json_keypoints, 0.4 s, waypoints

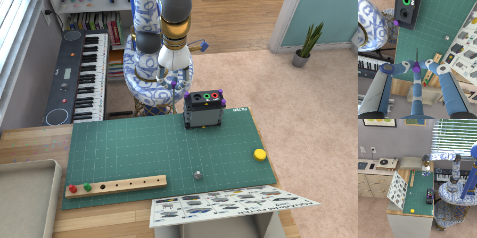R 426 67 320, 1 -1 -100, 97 -22 1, 12, tips 0 -16 146, 11 6 146, -12 7 146. Base. Camera 959 6 873, -59 9 -81, 12 99 2
{"arm": {"points": [424.6, 68.1, 440.2, 410.1, 70.3, 320.0, 441.0, 63.2, 320.3], "thumb": [0.0, -15.6, 145.9], "index": [10.7, 5.9, 146.2], "middle": [-11.8, 7.0, 146.0]}, "base": [0.0, 0.0, 0.000]}

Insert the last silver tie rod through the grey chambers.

{"arm": {"points": [374.7, 128.0, 427.7, 365.4, 129.1, 307.6, 385.4, 126.1, 307.8], "thumb": [0.0, -1.7, 138.7], "index": [-7.6, -3.9, 133.9], "middle": [6.7, -3.1, 134.6]}, "base": [-0.1, 0.2, 0.000]}
